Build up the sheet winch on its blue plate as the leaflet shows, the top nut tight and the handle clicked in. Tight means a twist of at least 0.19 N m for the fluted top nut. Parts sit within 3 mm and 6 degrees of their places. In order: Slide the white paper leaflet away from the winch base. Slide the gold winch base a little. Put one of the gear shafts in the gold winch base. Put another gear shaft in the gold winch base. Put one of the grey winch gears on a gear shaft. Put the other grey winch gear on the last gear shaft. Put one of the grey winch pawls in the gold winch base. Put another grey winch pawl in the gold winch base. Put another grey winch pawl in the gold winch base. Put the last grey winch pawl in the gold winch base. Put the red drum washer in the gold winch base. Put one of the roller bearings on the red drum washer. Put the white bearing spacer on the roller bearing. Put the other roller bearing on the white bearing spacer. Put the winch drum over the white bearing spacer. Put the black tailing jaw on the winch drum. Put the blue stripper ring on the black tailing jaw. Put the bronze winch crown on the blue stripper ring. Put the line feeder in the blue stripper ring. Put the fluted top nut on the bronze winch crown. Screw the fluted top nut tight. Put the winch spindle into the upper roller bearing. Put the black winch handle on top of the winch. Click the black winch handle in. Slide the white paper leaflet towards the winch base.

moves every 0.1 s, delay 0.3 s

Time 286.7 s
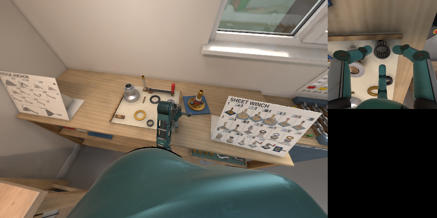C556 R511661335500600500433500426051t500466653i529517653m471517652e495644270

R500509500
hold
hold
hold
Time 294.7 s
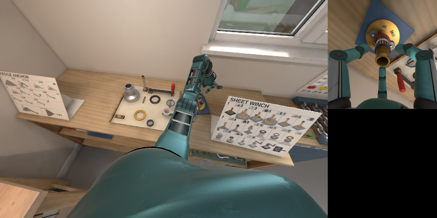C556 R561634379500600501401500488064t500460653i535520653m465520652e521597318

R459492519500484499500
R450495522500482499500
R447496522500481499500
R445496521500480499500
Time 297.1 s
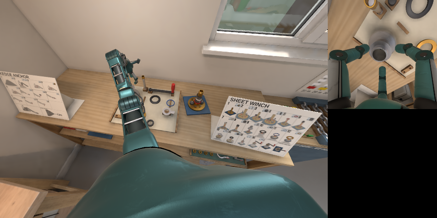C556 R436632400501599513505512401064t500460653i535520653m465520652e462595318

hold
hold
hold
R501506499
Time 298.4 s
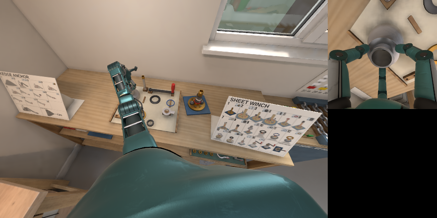C556 R432644401499599514511514402064t500460653i535520653m465520652e461600315

Rt500506500
Rt500506500i495497500m504497500
Rt500506500i495497500m504498500
Rt500501500i495497500m504498500
Rt500502499i499499499m501500500
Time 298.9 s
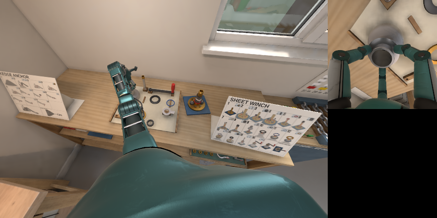C556 R432644401499599514511514402053t500466653i530517653m469518652e461600315

Rt500517494i481489492m518489493
Rt500532486i465480479m535480480
Rt500540477i455474465m544474467
hold
Ri456475466
hold
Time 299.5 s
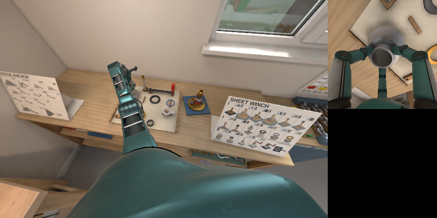C556 R433644400499599514511514402045t500470652i526515652m472516652e461599315

Rt500538478
hold
R500498499
R502490498500501500500
R507480497500503500500
R518470494499507500500
R530465488497512499500
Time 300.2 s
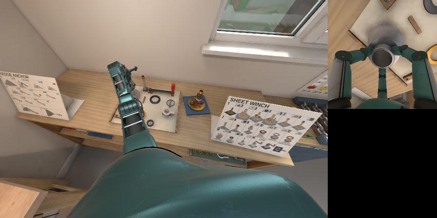C556 R433644400499599513510513401045t500470652i526515652m472516652e462599315

R539466482496516499500
R544469479496518499500
R547473480497520500500
R549473482497520500500
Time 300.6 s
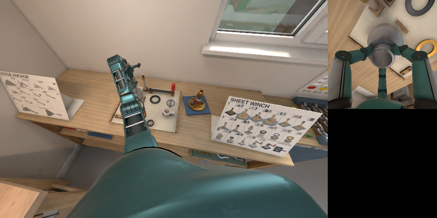C556 R443632396502599510495510401045t500470652i526515652m472516652e464601315

R550475485497520500500
R552476488498520500500
R553476491499521499500
R554477494500520499500
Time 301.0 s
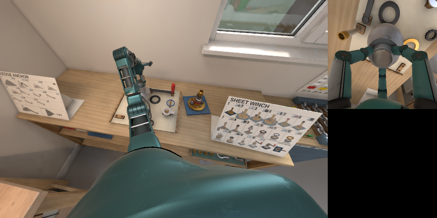C556 R463622388503600506468506405045t500470652i526515652m472516652e471604316

R555477496500519499500
R556478497501519499500
R556478497501518498500
R555479496501518498500
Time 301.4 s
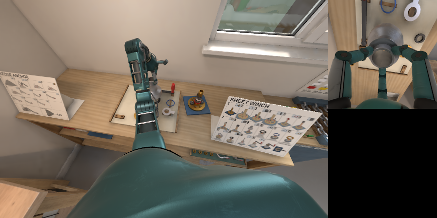C556 R485614385505600504443506418045t500470652i526515652m472516652e480601320

R555479495501517498500
R555480495501517498500
R555481494501517498500
R555482493501517498500
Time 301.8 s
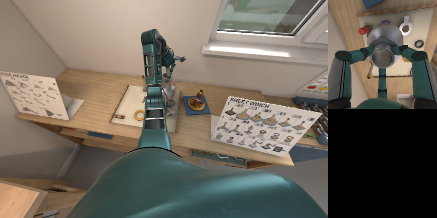C556 R508606384508600504424509435045t500470652i526515652m472516652e491597323

R555484492501517498500
R556485491501517498500
R556489491501518499500
R555493492501518499500
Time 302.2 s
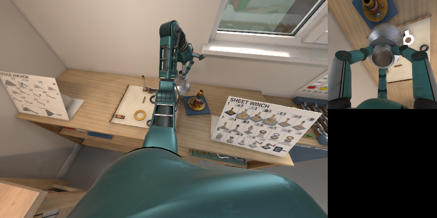C556 R531600381511599503411511456045t500470652i526515652m472516652e503591325

R549501495501516501500
R541508498502514502500
R527513499501510502500
R514512500501506500500
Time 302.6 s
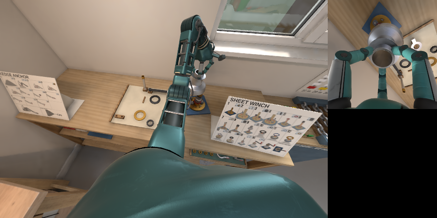C556 R553598379512599501403512479045t500470652i526515652m472516652e515584324

R504507500
hold
hold
hold
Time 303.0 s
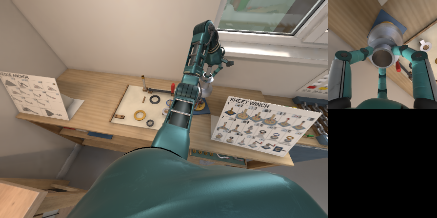C556 R561604379510599501401510490045t500470652i526515652m472516652e519584323

hold
hold
R499496498
hold
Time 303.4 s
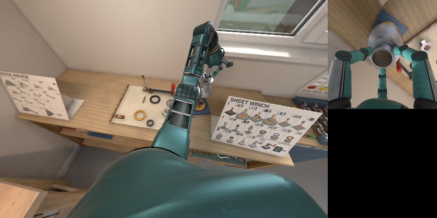C556 R561604379511599501401511489045t500470652i526515652m472516652e519584323

R499496498
hold
hold
R499502500
R499508501
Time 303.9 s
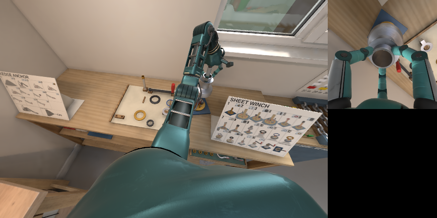C556 R561604378511599501401511489045t500470652i526515652m472516652e519584323

R499515501
R500518500
R500522499
R500523499
R499525498
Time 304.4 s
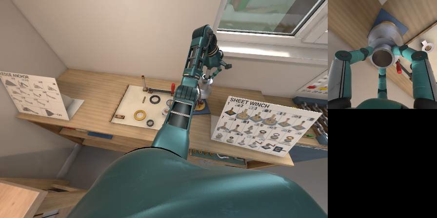C556 R561609379511599501401511489045t500470652i526515652m472516652e519588322

R499524499
R499524499
R499524499
R499520499
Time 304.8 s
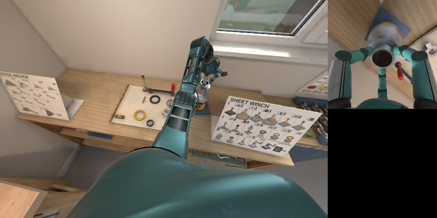C556 R561620379511599501401511489045t500470652i526515652m472516652e518594320

R499515500
R499506500
hold
R499496499
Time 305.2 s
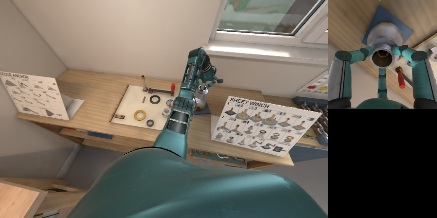C556 R561630379511599501401511489045t500470652i526515652m472516652e517599318

hold
R499497499
R499499499
R499502499
R499503499
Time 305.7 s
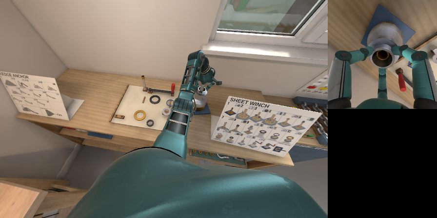C556 R561632379511599501401511489045t500470652i526515652m472516652e517600318

R499504499
R499503499
R499504499
R500503499
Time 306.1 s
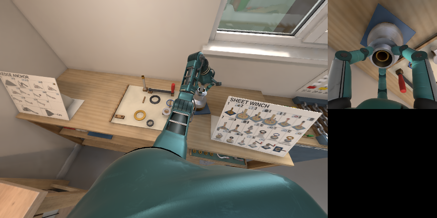C556 R561634379511599501401511489045t500470652i526515652m472516652e517601317

R499503499500500500500
R499503500
R499503500
R500503499
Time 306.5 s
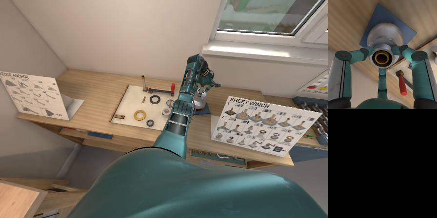C556 R561636379511599501401511489045t500470652i526515652m472516652e517602317

R500503499
R499503499
R499503499
R499502499
